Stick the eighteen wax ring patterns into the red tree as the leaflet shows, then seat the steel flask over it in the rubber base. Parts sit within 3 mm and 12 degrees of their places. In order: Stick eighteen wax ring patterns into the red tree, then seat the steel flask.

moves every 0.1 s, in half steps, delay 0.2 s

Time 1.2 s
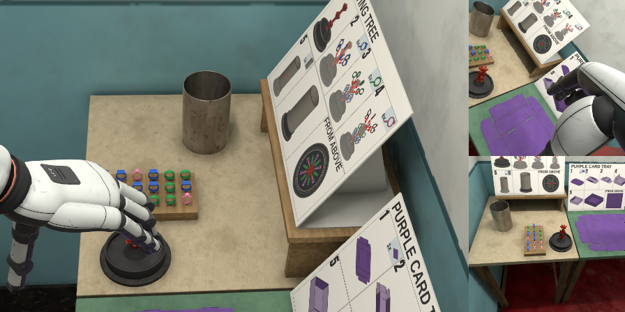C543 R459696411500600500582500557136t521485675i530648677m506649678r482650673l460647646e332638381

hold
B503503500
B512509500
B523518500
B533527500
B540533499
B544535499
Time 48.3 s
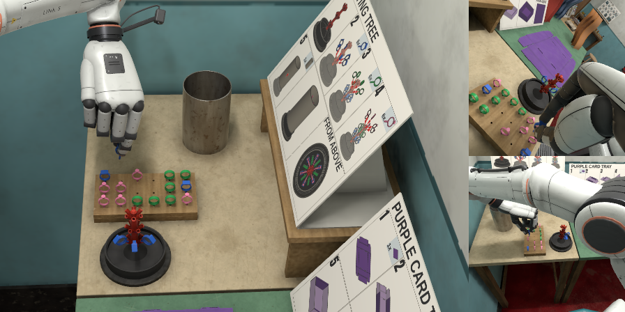C543 R458751522491598484536488407000t521553677i523580678m509563590r486560580l469559572e390673478

R509490484489468511500
R509492484488468512500
R510494482488466512500
R510498482489466511500
R509500480487466510500
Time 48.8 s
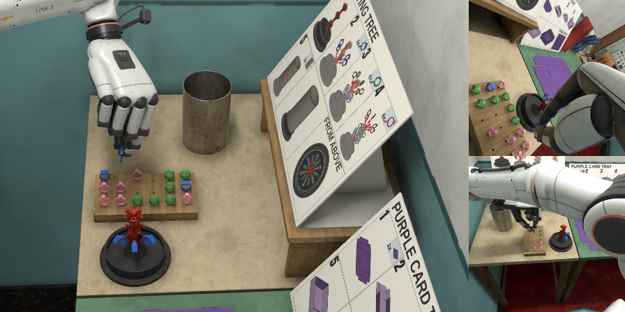C543 R461748518485594470565486425000t521553677i523580678m509564589r486561580l469559572e387671475

R509502480487466510500
R507504479487468510500
R508506477487468510500
R508508477486466507500
R506510476486466507500
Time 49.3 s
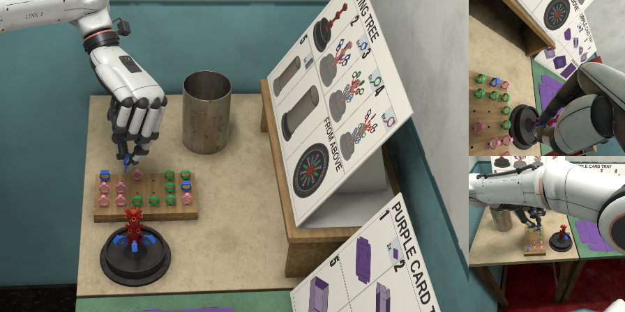C543 R463749512487588454586487451000t521553677i523580678m509564589r486561580l469559572e384667471

R504514476486466507500
R505516474485466504500
R503518473485466504500
R501520472486468503500
R501526468485468500500
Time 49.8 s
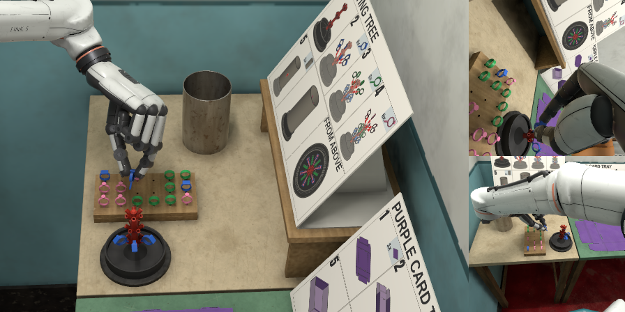C543 R466752505498579439598490484000t521553677i523580678m509564589r486561580l469559572e381663466

R500528465489474500500
R502530466496488498500
R503526468
R501518477
R499508487
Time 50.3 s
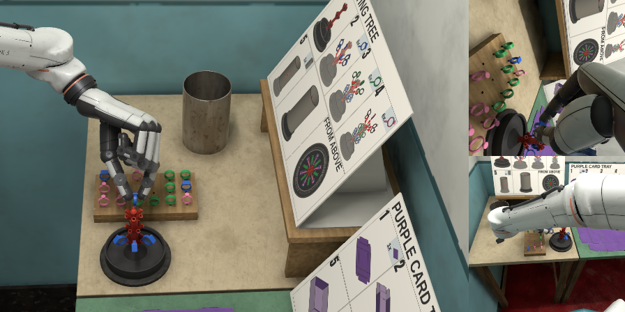C543 R467759497512572431599491509000t521553677i523580678m509564589r486561580l469559572e377659461

hold
hold
hold
R499504491
R500508485
R501508483
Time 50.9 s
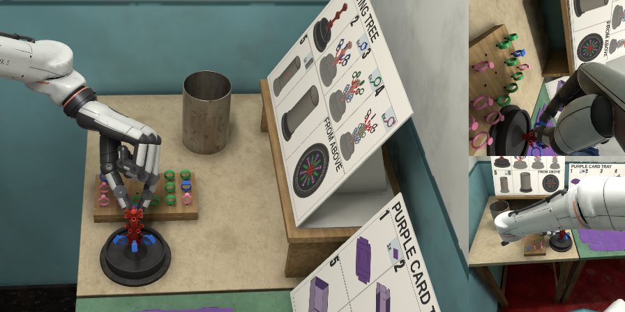C543 R467762494513572432599491508000t521553677i523580678m509564589r486561580l469559572e377659460

R501506487
R501504492
R501504492
R499506491
R499504493
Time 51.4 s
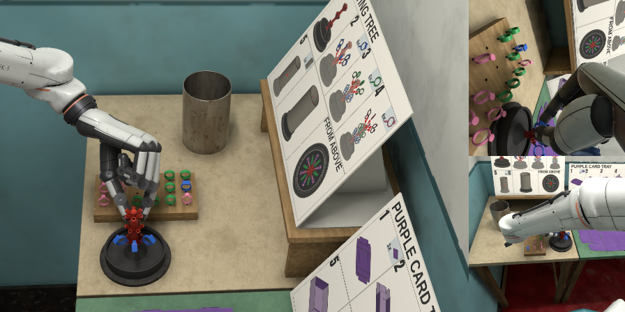C543 R468764491513572432599491508000t521553677i523580678m509564589r486561580l469559572e378659459

R500502496
hold
hold
R499498497
Rt501508498i501493498
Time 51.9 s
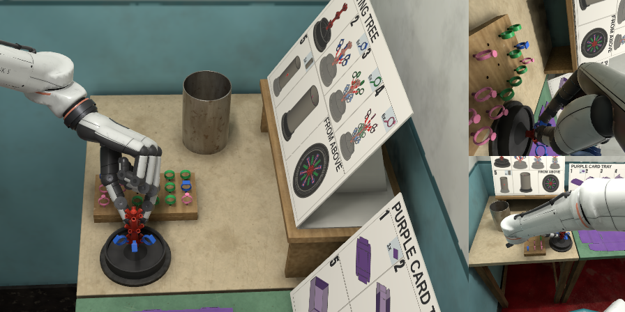C543 R468765490513572432599491508000t521553677i523580678m509564589r486561580l469559572e378659459

Rt500503499i500498499
Rt500499500i500501500
Rt500499500i500501500
Rt500498500i500501500
Rt500498500i499502500
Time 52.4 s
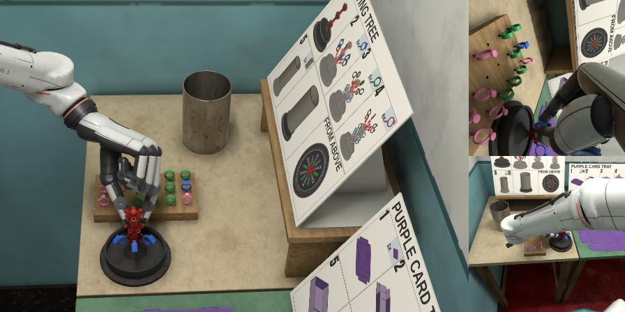C543 R468765490513572432599491508000t521553677i523581678m509564589r486561580l469559572e378659459

Rt500494500i499505500m500499502r500499502l500499502
Rt500495500m500501505r500498506
Rt500497500m500500507r500498505l501497507
Rm500496508r500498509l501499504
Rm499498509l502497505
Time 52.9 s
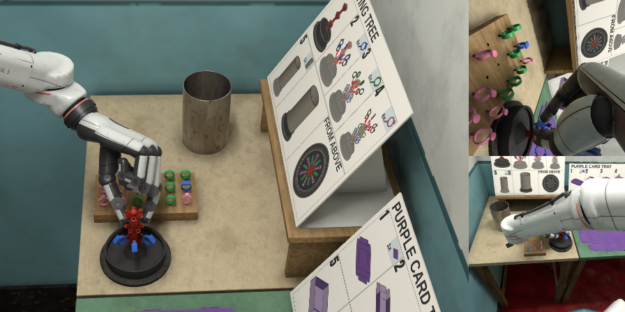C543 R468765490513572432599491508006t521547677i522585678m510564591r486559582l469558574e378659459

Rm499499507r500499506l501498504
Rm499501505l501498504
Rm500500503r500500502
Rl500501502
Rt500503500i500497500l500501502
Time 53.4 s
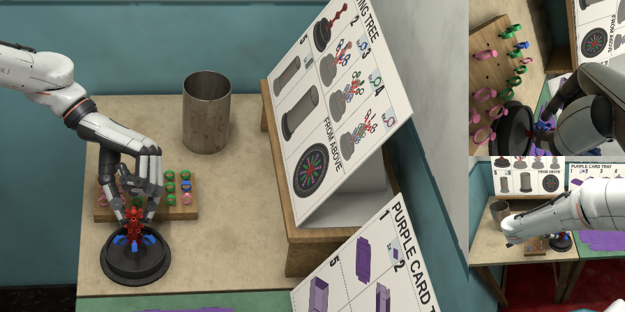C543 R468765490513572432599491508007t521546677i522587678m509562604r486557593l470554582e378659459

R498492504t501504499i501496499l500501501
R498486510t500502500i500498500l500500501
R497480516t500501500
R498474521502498501500
R498470519514494502500
R502470516528488505500
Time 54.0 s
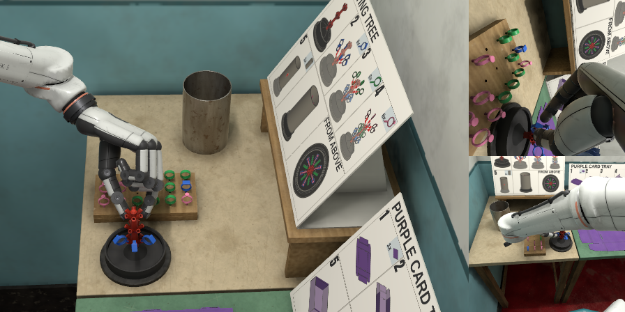C543 R468763492513572432599491508002t521549677i522584678m509562605r486557593l470555585e377659459

R505472513534484508500
R508476512533482510500
R511478511532478512500
R513482510529476513500
R515484511526474515500
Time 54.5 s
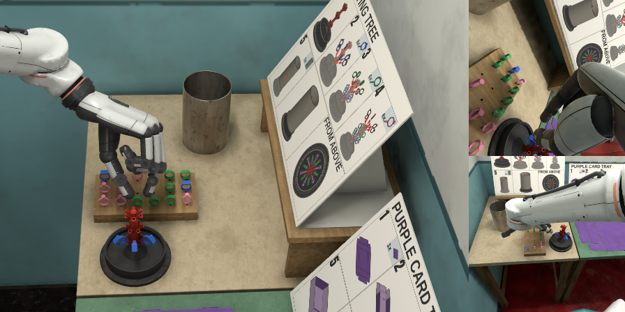C543 R469757498515586451598493518002t521549677i522584678m509562605r486557593l470555585e371654448

R519484512523472517500
R519486512520470515500
R521490513516466513500
R521492513511466509500
R520494515508464508500
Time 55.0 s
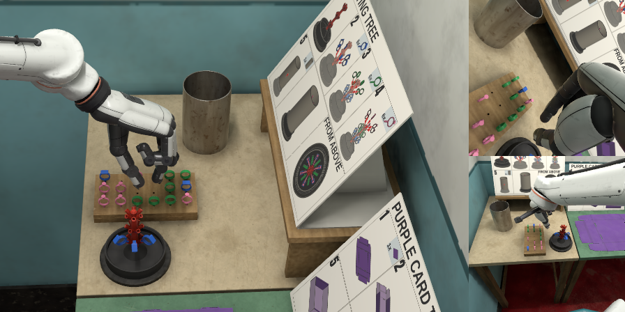C543 R473754504511596473591501542002t521549677i522584678m509562605r486557593l470555585e367651438

R519496517505464504500
R519500517504462502500
R516502513503462499500
R516502513502462496500
R515504515501464494500
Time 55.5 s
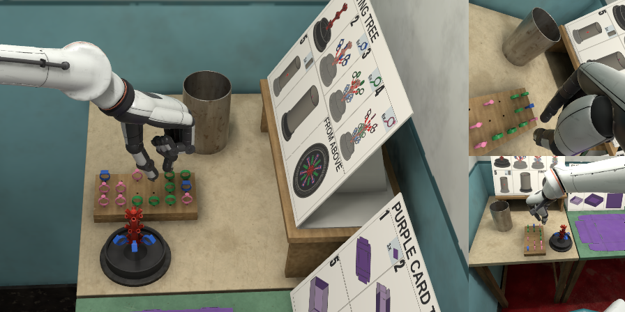C543 R478753509513597482571504571002t521549677i522584678m509562605r486557593l470555585e371652439

R516506513501464494500
R514508513501462492500
R512510512502464490500
R511510511504464486500
R509512508505466487500
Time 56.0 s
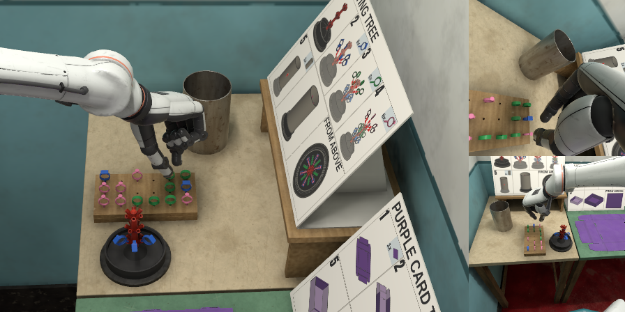C543 R483754514524596487542502591002t521549677i522584678m509562605r486557593l470555585e376653440

R510514507505466487500
R508516506505468487500
R507518503507472488500
R508518501509476489500
R506520501508480491500
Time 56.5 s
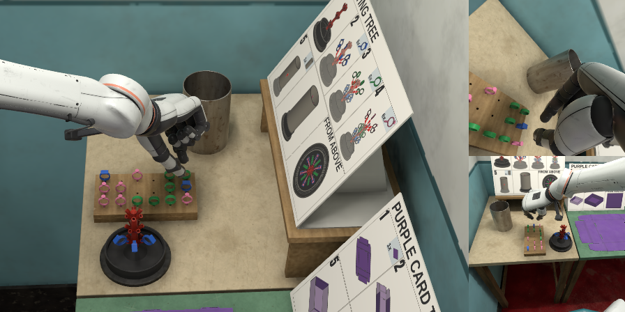C543 R487758517538592500510496599002t521549677i522584678m509562605r486557593l470555585e381655441

R504520500505486493500
R501520498503492497500
R499518497
R498512499
hold
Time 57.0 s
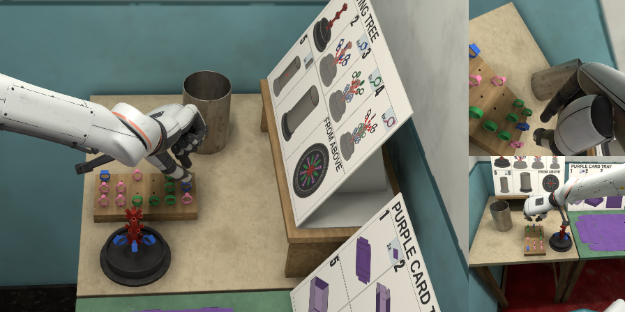C543 R489763519545589512493490599002t521549677i522584678m509562605r486557593l470555585e386656441

hold
hold
R498510499
R500522500
R500526500
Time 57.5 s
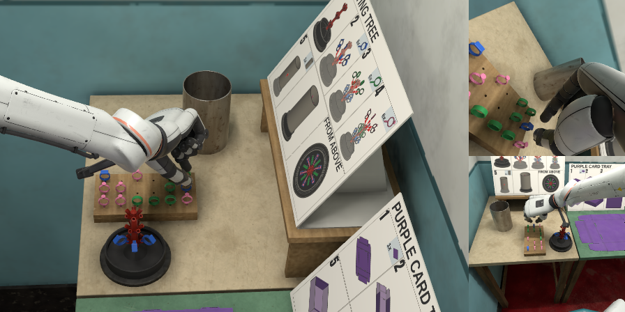C543 R489765519544589512493490599002t521549677i522584678m509562605r486557593l470555585e386657442

R499522497
R499514497
R499506497
R498502499
hold
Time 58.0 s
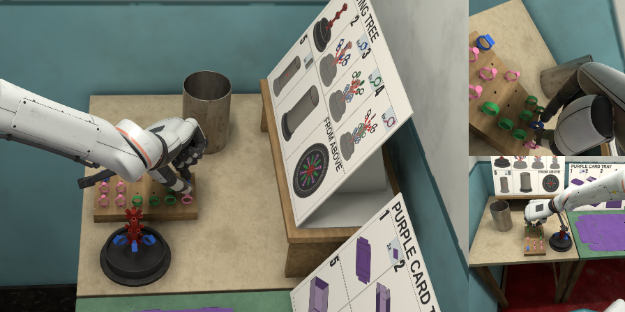C543 R489771519544589512493490599002t521549677i522584678m509562605r486557593l470555585e389658443

hold
hold
R499498497t500505500i501494500
hold
Rt500505500i501494500
Rt500502499i500497499
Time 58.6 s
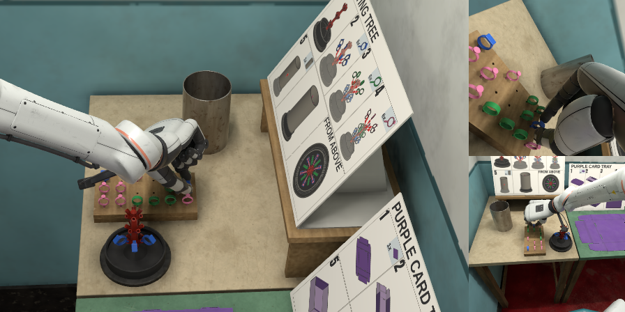C543 R489772519544589512493490599000t521552677i523581679m509562605r486557593l470555585e390658443

Rt501505498i501493497m500500498r500500498l501501498
Rt501509497i502490496m500500495r500500496l501501496
R498496499t501510497r500500496
R498490499t501511497i501491497m500500495r500500496l501501496
R499480497m500500496r500500496l501501496
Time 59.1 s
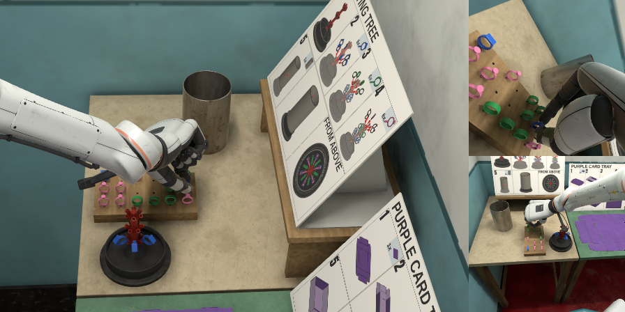C543 R489772519544589512493490599000t521552677i523579678m509562602r486557591l470556582e390658443

R499470497t501510497m500500496r500500496
R499460497m500500496r500501496l500501497
R498450499m500500496r499501496l500501497
R499448493499496506500m500500496r499501496l500501497
R499452482498488514500m500500496r499501497l500501497
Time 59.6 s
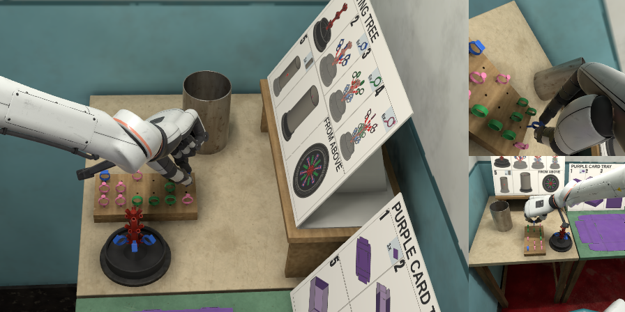C543 R489764519545589512493490599000t522553676i523579678m509562595r486558584l470558576e387657442

R500460470496484524500
R499470462494482530500m500501497r500502498l500501498
R498476458493480532500
R498480458490480533500
R498484458490480533500m500501499r499502499
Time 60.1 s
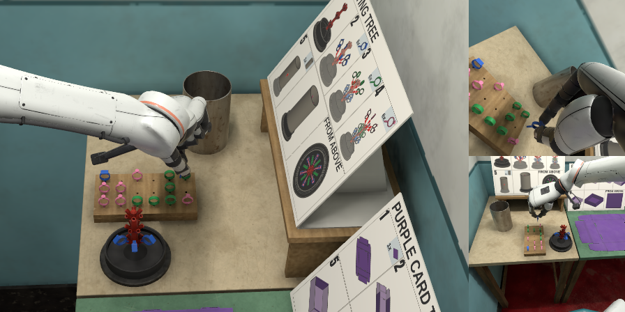C543 R488753512527595514482491598000t521553676i523579678m509563590r486559580l469559572e389657440

R498492460488478534500
R499498461486478533500
R500504463485478530500
R499510462485478530500
R498516464483478530500
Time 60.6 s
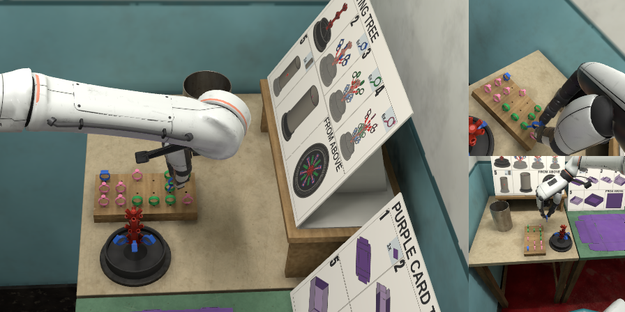C543 R486751501497600507465493593000t521553676i523579678m509564589r485561579l469560572e405666442

R496520468483480530500
R490524472483482525500
R483530473488486519500
R476532479493492510500
R476528481
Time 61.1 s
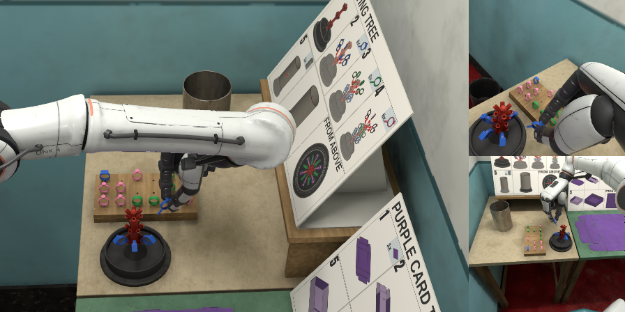C543 R484756491474596490450495586000t521553676i523579678m509564589r485561579l469560572e422682445

R481518488
R490510493
R494504498
hold
hold
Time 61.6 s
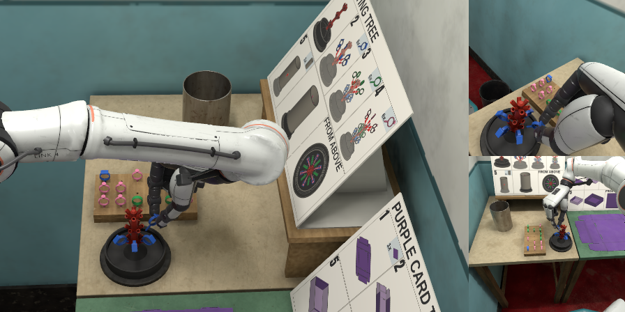C543 R479761488471595488448495585000t521553676i523579678m509564589r485561579l469560572e422682445

R494504498
R489508495
R489508495
R491506496
R493504495
R492504494
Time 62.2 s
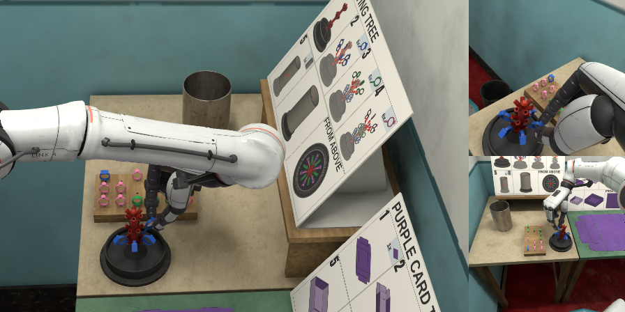C543 R478763487471595488448495585000t521553676i523579678m509564589r485561579l469560572e421681445

R493504495
R495504496
R496502498
R496500498
hold
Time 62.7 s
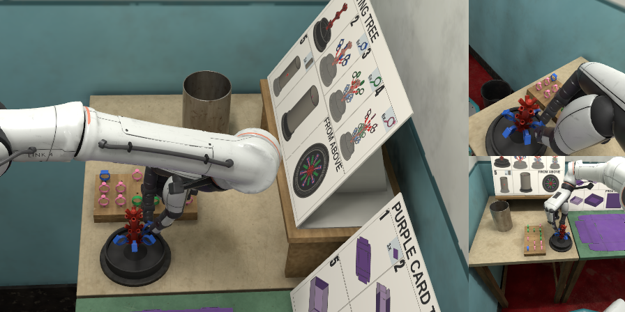C543 R476765486471595488448495585000t521553676i523579678m509564589r485561579l469560572e420680444

hold
Rt501508498i501493498
Rt500503499i500498499
Rt500499500i500501500
Rt500498500i500501500
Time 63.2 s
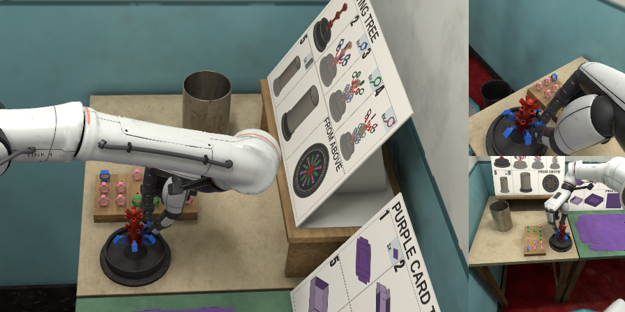C543 R476765486471595488448495585000t521553676i523579678m509564589r485561579l469560572e420680444

Rt500498500i500501500
Rt500498500i499502500
Rt500495500i499506500m500499502r500499502l500499502
Rt500496500m500500503
Rm500498509r500497508l501497507
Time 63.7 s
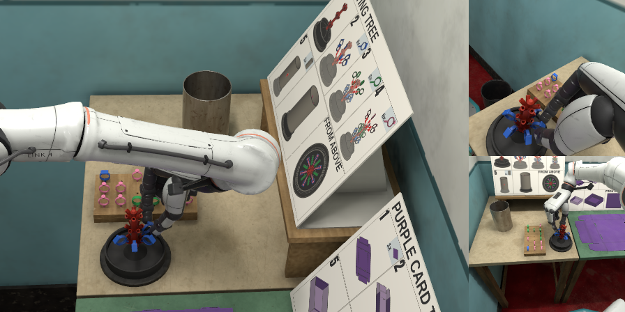C543 R476765486471595488448495585001t521550677i523581678m509564589r485561579l469560572e420680444

Rm500499506r500498506l501498504
Rm499499509r501496506l501498507
Rm499500508r501498505l501499506
Rm499500507l501499506
Rm500500503r500500503l501500503
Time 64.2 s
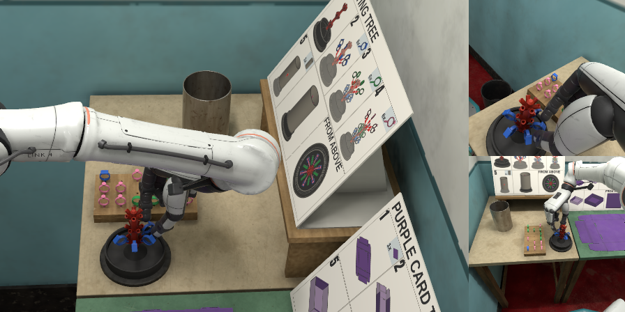C543 R476765486471595488448495585007t521546677i522587678m509562598r486557587l469556579e420680444

Rm500500502r499501502
R500496500t500503500i500497500m500500501r499501502
R503492503t501503499i501496499
R507488505t501507498i501493498m500500496r500501498l500500497
R513480510t501500500i500499500m500499500r500500501l500499500
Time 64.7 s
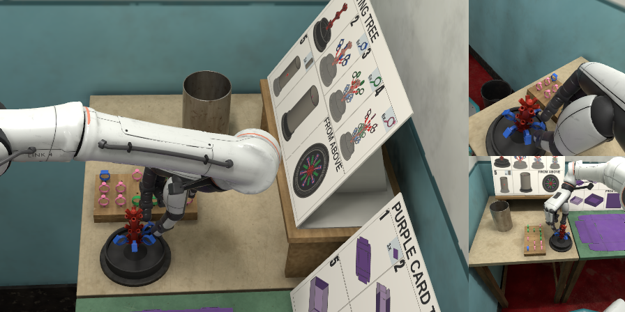C543 R476764486471595488448495585005t521548677i522585678m509562605r486557593l470556585e420680444

R515474515501502498500t500502500i500497500m500500499r500501500l500500499
R500474526505510487500t500505499i500495499m500500496r500501497l501501497
R481478535511518479500t500499501i500502501m500501501r500500501l500500501
R463478545515522474500m500500503
R455486555514524471500i499505501m500500503
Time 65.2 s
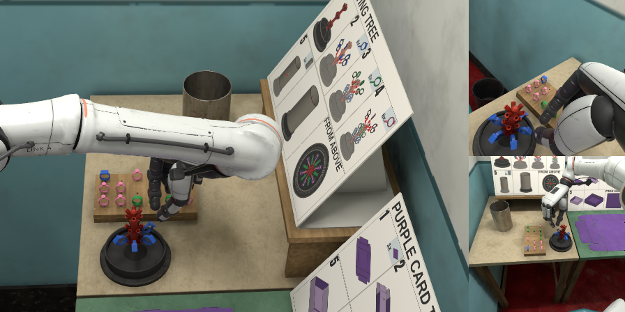C543 R479759492476597492452496588000t522553675i523578677m509562601r486558591l470556582e419679445

R444490561514526471500m500500501
R436494564514526471500l501500500
R429500563514524471500
R428504561514524471500
R429508554513524471500
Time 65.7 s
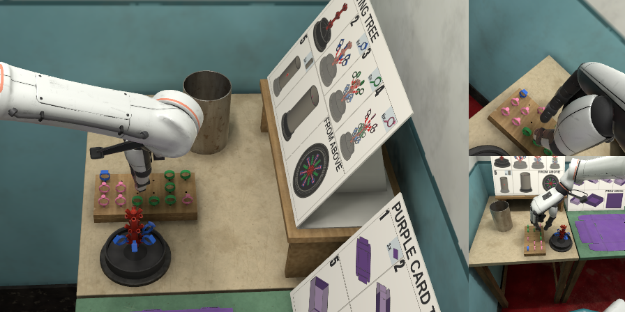C543 R466757508500600505472495596002t522549677i522583678m509562605r486557594l470555585e394660441

R431510544511522470500
R438516539511522470500
R449520528508520471500
R471522512503512482500
R487522499
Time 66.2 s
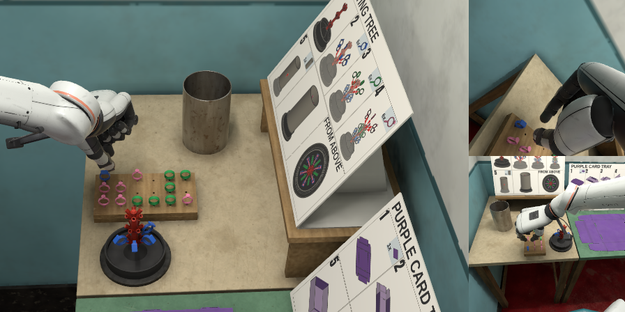C543 R451761523528595511491491599002t522549677i522583678m509562605r486557594l470555585e367651435

hold
hold
hold
R498500499
R500502500
R500514500
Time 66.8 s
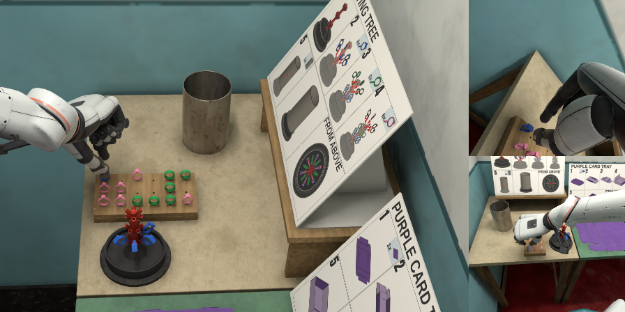C543 R449764524534594511494491599002t522549677i522583678m509562605r486557594l470555585e363650433

R501528498
R499530497
R499524497
R498514499
R498508499
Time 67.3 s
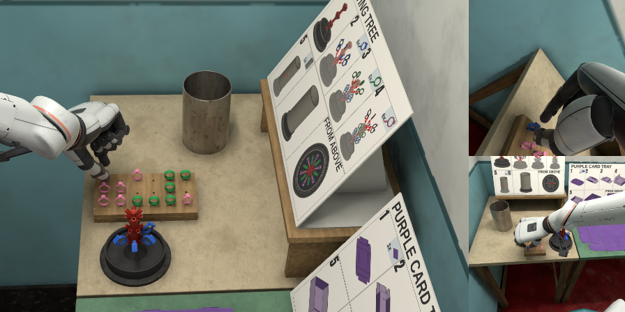C543 R449769524533594510494491599002t522549677i522583678m509562605r486557594l470555585e366651435

hold
R501500498
hold
hold
Rt499504500i500498500
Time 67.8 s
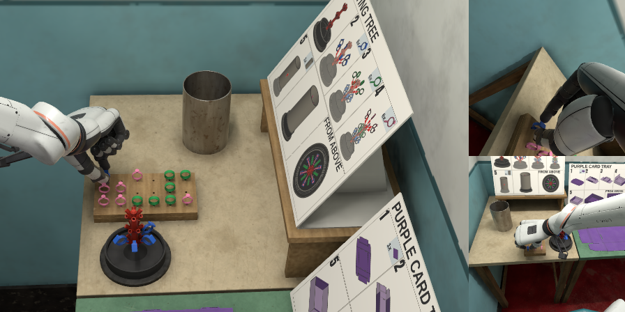C543 R449772524534594511494491599002t522549677i522583678m509562605r486557594l470555585e367651436

Rt500506500i501495500
hold
Rt500501500i500499500
Rt500505498i500496498m500500499r500500499l500500499
Rt501509497i501492497m500500495r500500496l501501497
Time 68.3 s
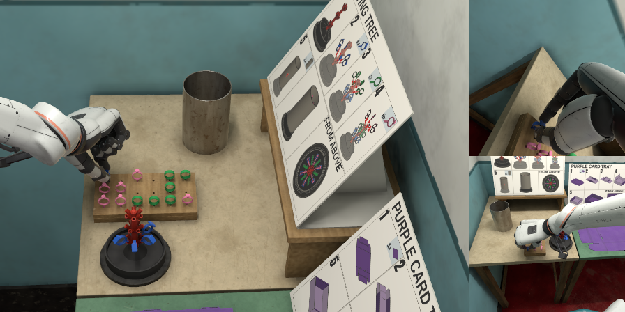C543 R449772524534594511494491599000t521553677i523581679m509562605r486557594l470555585e367651436

Rt501511497i502490497l501501496
R498494499t501510497m500500495r500500496l501501496
R498486499m500500496r500500496l501501496
R499474497m500500496r500500496
R501466498m500500496r500501496l500501497
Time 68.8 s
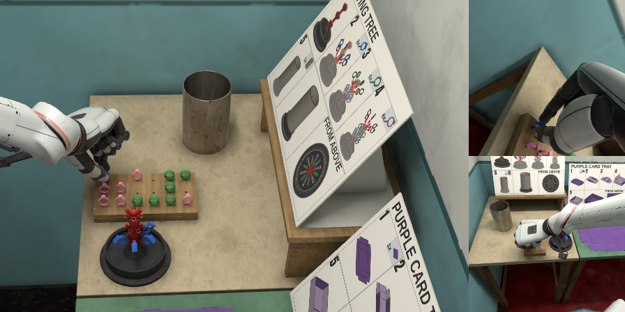C543 R449772524534594511494491599000t521554677i523580678m509562600r486557590l470556581e367651436

R501456498m500500496r500501496l500501497
R501450498501502503500m500500496r500501496l500501497
R501448498500516504500m500500496r500501496l500501497
R502450496501530507500m500500496l500501497
R501450492503536508500m500501497r499502498l500501498
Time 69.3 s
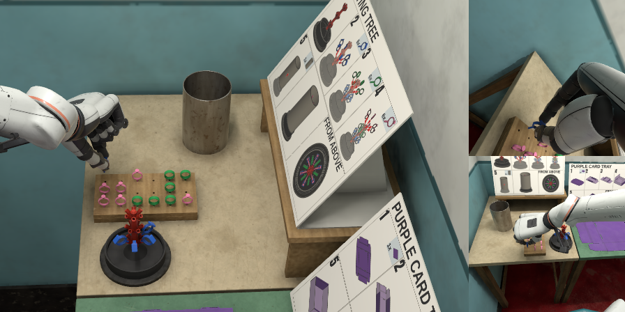C543 R449762524533594511495490599000t521554677i523580678m509563594r486558583l470558575e362650432

R504456486503538508500
R506462485505538509500
R507466483505536509500r500502499
R509470478505536509500
R510474476505536509500
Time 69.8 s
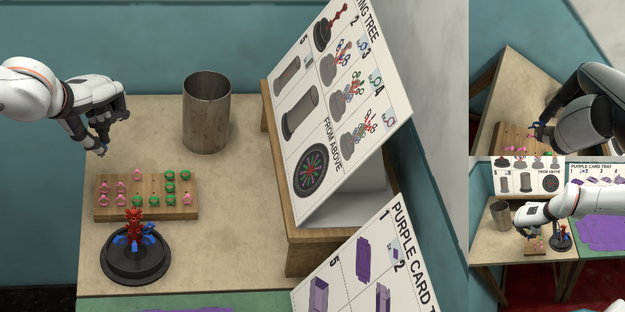C543 R449750521528596504528488595000t521554677i523580678m509564590r486560580l469559572e353650426

R511480474506538507500
R511484474506538507500
R509490473507538505500
R510494472507538505500
R509498473507536503500
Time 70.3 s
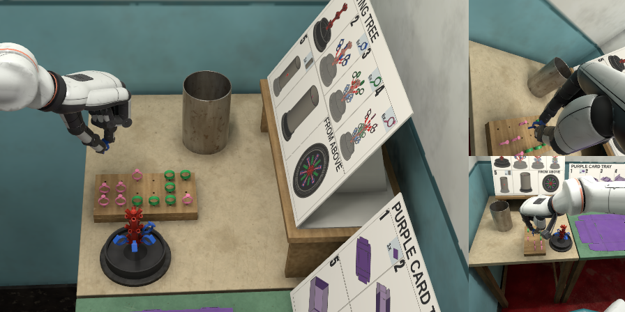C543 R452743515520598502560486579000t521554677i523580678m509564590r486561580l469559572e348650422

R508504477507536503500
R504506480507538503500
R503508482506538502500
R499512487504538500500
R495516491505538498500
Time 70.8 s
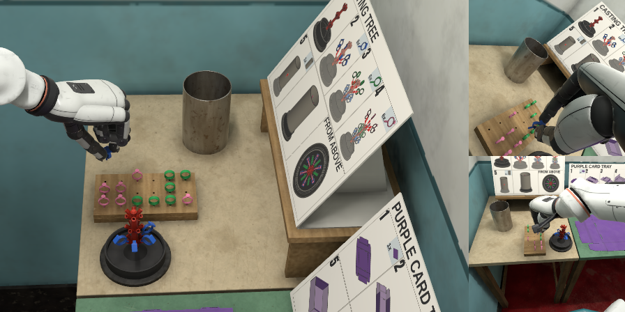C543 R454743509517598504584483551000t521554677i523580678m509564590r486561580l469559572e346651419

R492518492506538496500
R492520494506538496500
R491520496507538494500
R491520496506538496500
R491518496506538496500
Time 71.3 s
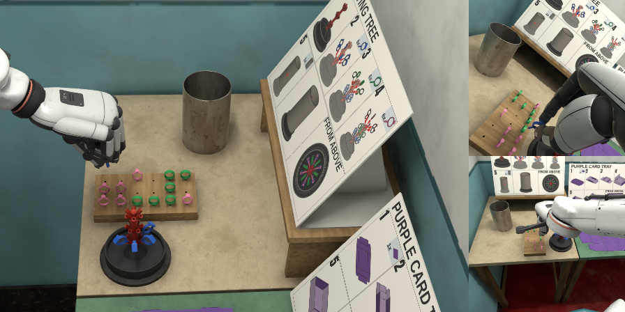C543 R453747506520598505596479517000t521554677i523580678m509564590r486561580l469559572e349651419

R493516495506538496500
R494512493506538496500
R495510491506538496500
R495510491506536496500
R496508490507536499500t502509497m500500499
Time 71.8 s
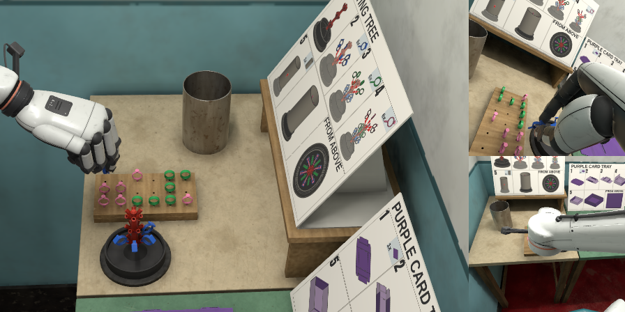C543 R451750505527596504595474480000t521554677i523580678m509564590r486561580l469559572e355650426

R497506488507538499500
R497506488506538496500
R499504487506538496500
R499504487508538497500
R497502486508538497500
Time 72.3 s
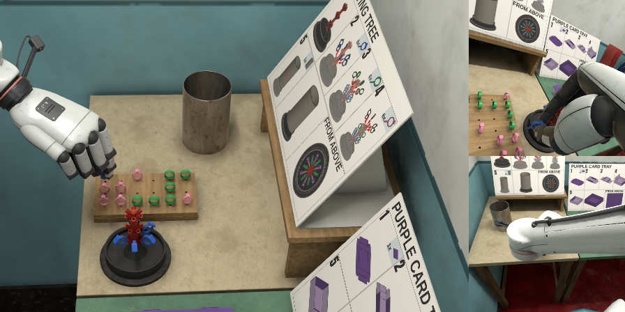C543 R451751503532595501580473447000t522554676i523580678m509564589r486561580l469559572e360650435

R497502486506538496500
R497502486506536496500
R498502484508536497500
R498502484508538497500
R497502486506538496500
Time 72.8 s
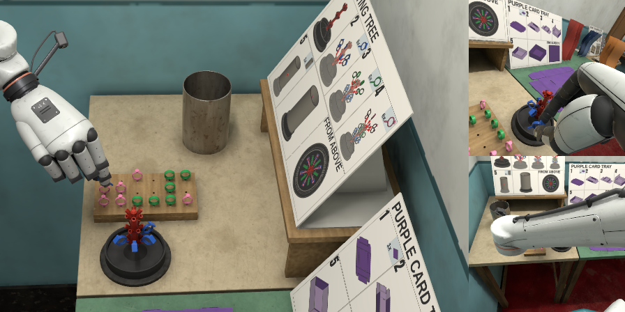C543 R451752499536593496555475420000t522554676i523580678m509564589r486561580l469559572e364652445

R499500487506538496500
R499500487508534497500
R498500490505520498500
hold
hold
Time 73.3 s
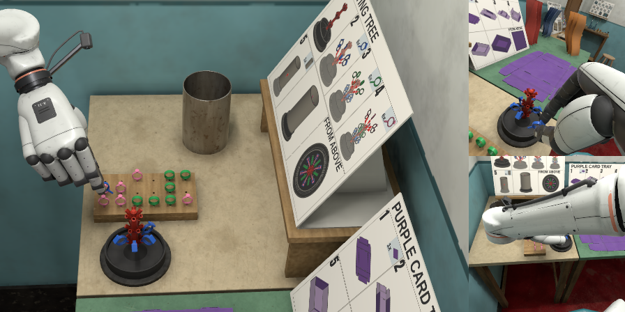C543 R450752496538592491523481405000t522554676i523580678m509564589r486561580l469559572e369654452

hold
R499500493503516499500
R497500488506532496500
R499502487509536495500
R499504487509538495500
